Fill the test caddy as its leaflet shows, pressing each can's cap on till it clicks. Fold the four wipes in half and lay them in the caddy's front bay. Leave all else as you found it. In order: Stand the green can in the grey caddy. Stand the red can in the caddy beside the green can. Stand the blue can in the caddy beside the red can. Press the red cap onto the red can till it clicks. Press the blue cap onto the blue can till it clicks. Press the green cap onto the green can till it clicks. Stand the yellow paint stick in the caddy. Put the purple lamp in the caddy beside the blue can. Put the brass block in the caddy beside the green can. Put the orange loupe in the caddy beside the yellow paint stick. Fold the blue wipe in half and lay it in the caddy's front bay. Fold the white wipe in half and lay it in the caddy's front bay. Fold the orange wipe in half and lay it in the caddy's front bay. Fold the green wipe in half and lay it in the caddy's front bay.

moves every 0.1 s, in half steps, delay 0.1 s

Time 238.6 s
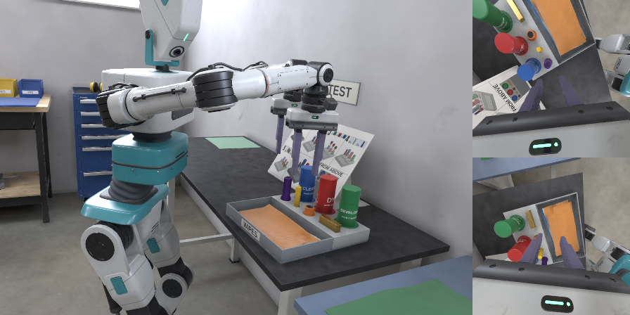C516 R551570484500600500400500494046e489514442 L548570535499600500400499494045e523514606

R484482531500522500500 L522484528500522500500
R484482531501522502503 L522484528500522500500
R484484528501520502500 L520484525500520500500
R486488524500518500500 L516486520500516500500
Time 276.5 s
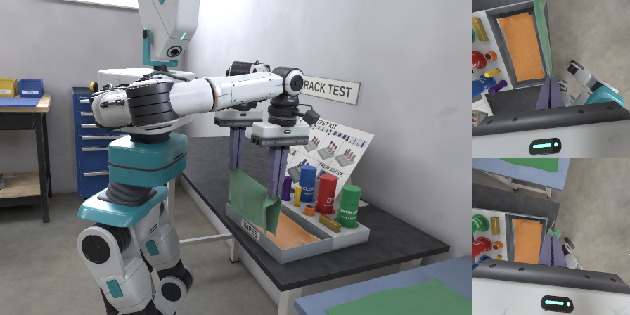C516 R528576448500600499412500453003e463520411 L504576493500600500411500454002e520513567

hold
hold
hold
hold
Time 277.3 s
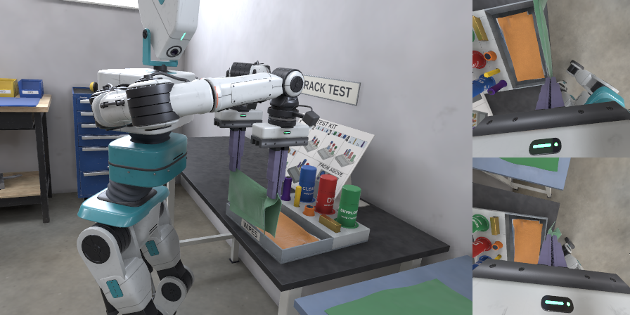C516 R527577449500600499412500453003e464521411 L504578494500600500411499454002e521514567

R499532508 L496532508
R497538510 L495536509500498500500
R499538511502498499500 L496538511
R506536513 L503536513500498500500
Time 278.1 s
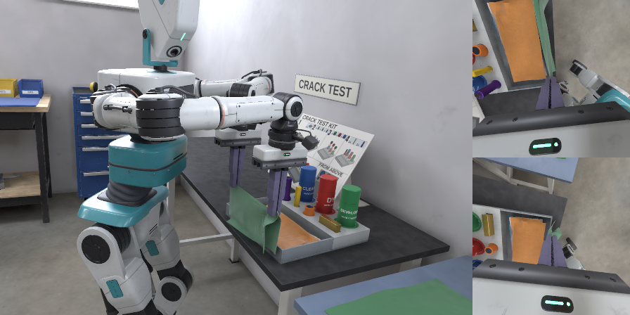C516 R531591455500600500412500452003e469526414 L507591499500600500412500452002e524521572

R535516518 L533516520
R535514518 L535514518
R535514518 L536514520
R535514518 L536516520
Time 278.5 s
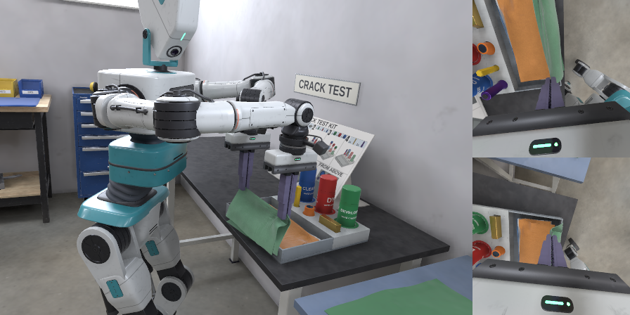C516 R539594459500600500412500452003e475528419 L514594504500600500412500452002e526523578

R535516518 L535516518
R535518518 L533516520
R534520517 L532520518
R531522516 L531522516
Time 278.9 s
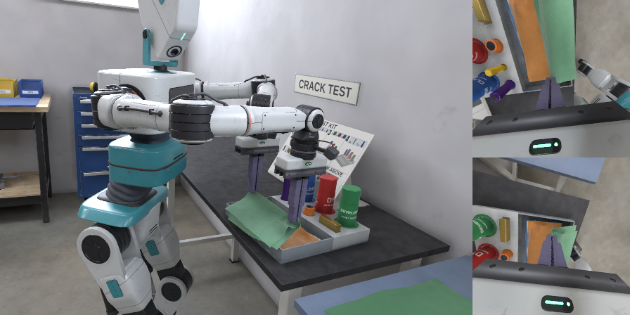C516 R546598463499600500412499452003e482530425 L522598508500600500412500452002e527525582

R531524516 L530524515
R530526515 L531526516
R530526515 L529526518
R528528513 L527528515
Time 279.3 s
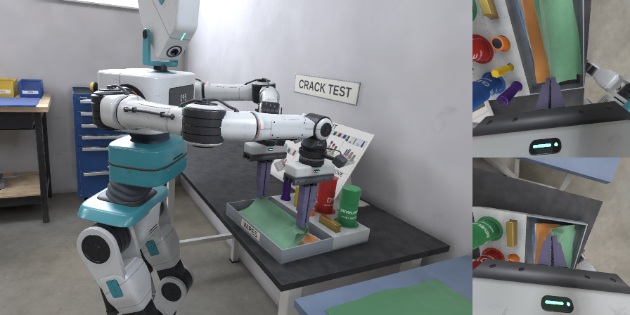C516 R553604466499600500412500452003e487533432 L528604511500600500412500452002e528529586

R526530513 L526530513
R521530511 L521530511
R517526509 L516526510
R512520506 L511520507
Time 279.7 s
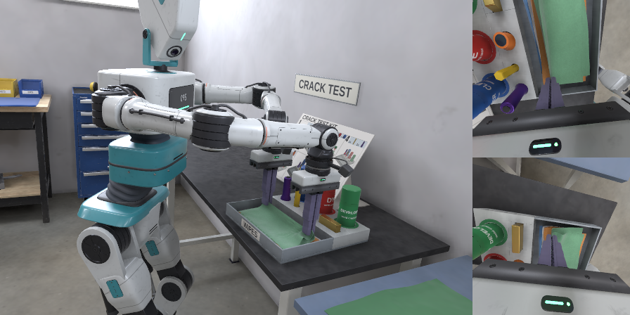C516 R558610469500600500412500452003e490536437 L533610514500600500412500452002e528532588

R508514504 L509514505
hold
R503500500
hold
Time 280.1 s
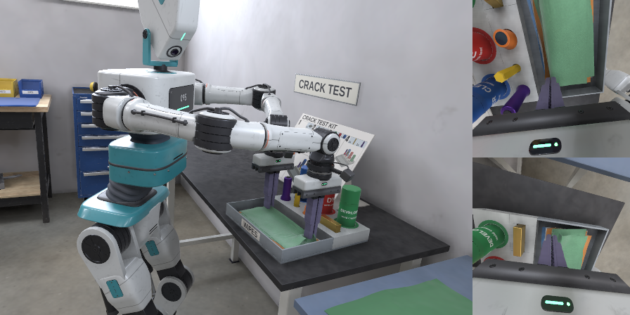C516 R559612470500600500412500452003e491537439 L534612514500600500412500452002e528533589

hold
R503500500500500500519 L501500502500500500520
L504500502
R504502502 L505500503
R505500503 L505500503501498502500
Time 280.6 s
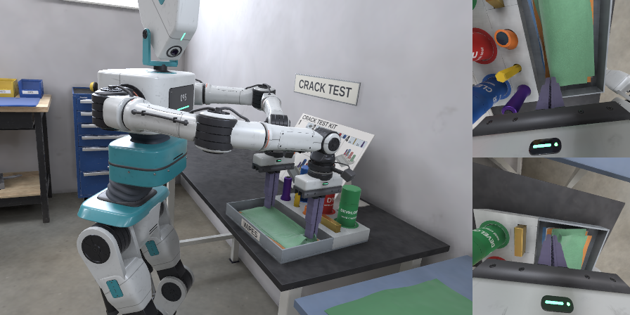C516 R559612470500600500412500452018e491537439 L535612515500600500412500452020e528533589

R505498503 L504498502
R505494503 L503494500
R502484503 L503484500
R500472500 L501472502
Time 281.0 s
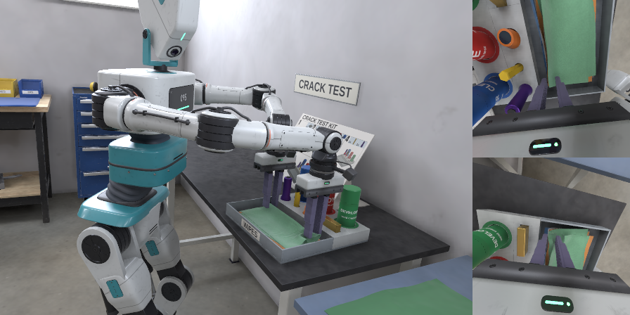C516 R560611471500600500412500452022e492536441 L536611515500600500413500451022e528532589

R500458500 L500458500
R500448500500500500507 L500446500500500500506
R500438500 L500438500
R500434500500500500516 L500434500500500500515
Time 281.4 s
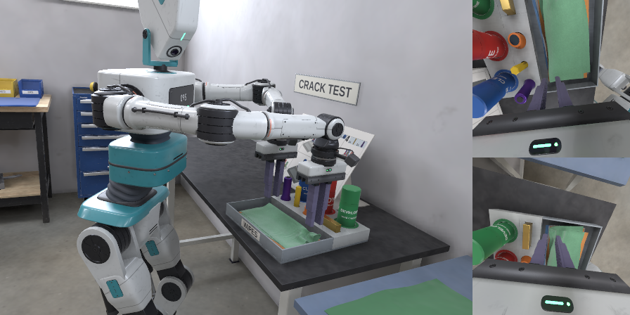C516 R560599471500600500412500452022e492531440 L536599515500600500413500451022e528527590

R496434498 L498434497
R492438496500500500518 L492438496500500500522
R483444491 L481446492
R470452485501500502515 L470452485500500500515
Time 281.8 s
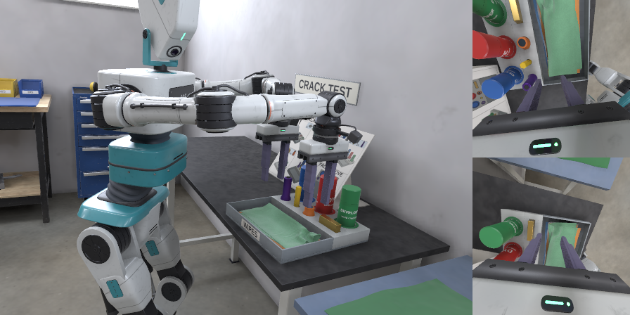C516 R558586470500600500412500452050e490524438 L534586514500600500413500451050e527520589

R458460479 L459460477
R450466476500500500515 L452466474501500502514
R448468472e459478451 L446470474
R447470471501500502514 L446470474500500500515
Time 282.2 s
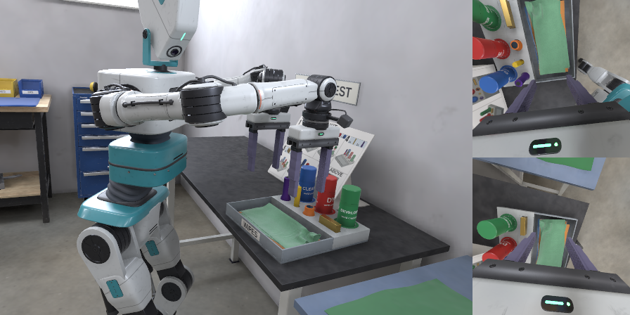C516 R548577464501600500412501452080e482520428 L524578509500600500413500451079e525515584

R446470474 L445468472
R446470474500500503515 L448468472500500500515
R446468474 L448470472
R448470472498500501511 L448470472500500500511
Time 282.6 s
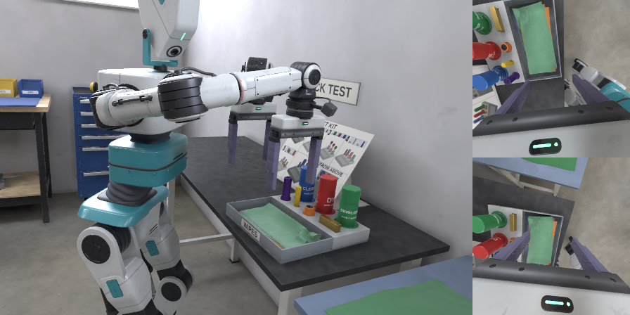C516 R536571458500600500412500452109e473517419 L512571503500600500413500451109e522511577

R452472474 L452472474
R458476479501500502505 L458476479500500500505
R470482485 L469482486
R479488489 L480488490
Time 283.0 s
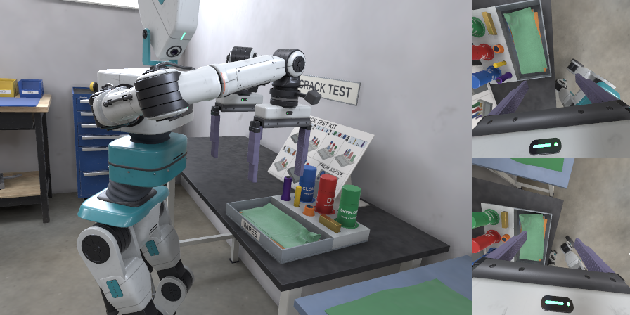C516 R527565453501600500412501452125e466516414 L502565498501600500413501451125e519507571

L491494495
R497498500
R500500500
hold
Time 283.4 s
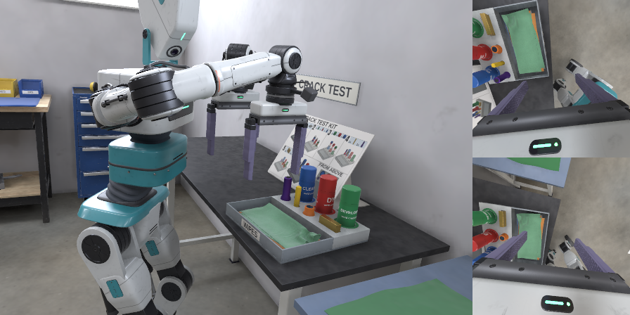C516 R526564453500600500412500452125e465516413 L501564498500600500413500451125e519506570

hold
hold
hold
hold
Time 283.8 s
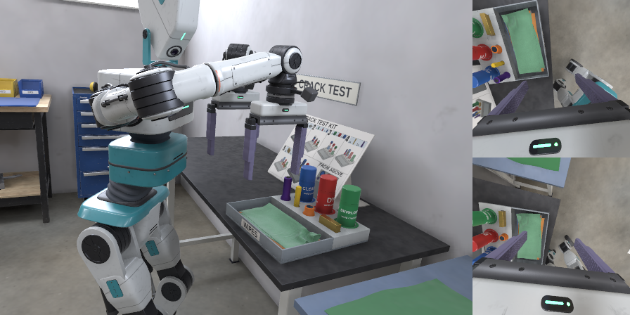C516 R526564453500600500412500452125e465516413 L501564498500600500413500451125e519506570

hold
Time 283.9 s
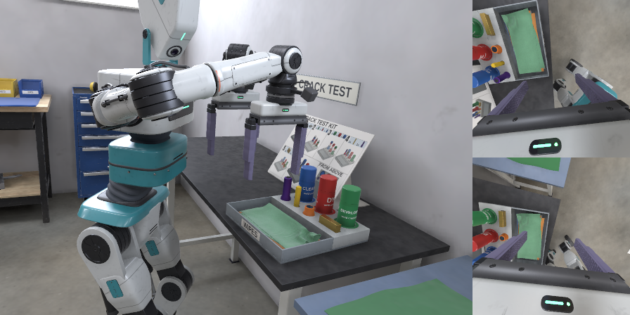C516 R526564453500600500412500452125e465516413 L501564498500600500413500451125e519506570

hold
hold
hold
hold
L499500498
hold
L500500500
done
